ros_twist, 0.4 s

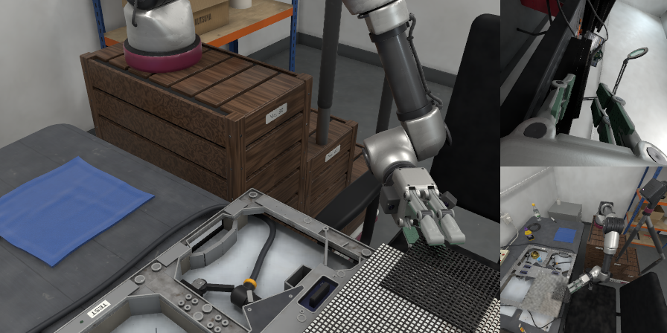R 412 669 816, 71 70 0, -1 1 100, 40. Camera 992 803 1331, -63 -53 -57, -64 77 -1

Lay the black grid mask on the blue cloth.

twist: {linear: {x: 0.001, y: -0.001, z: 0.000}, angular: {x: 0.00, y: 0.00, z: 0.00}}
gripper: {position: 0.000}
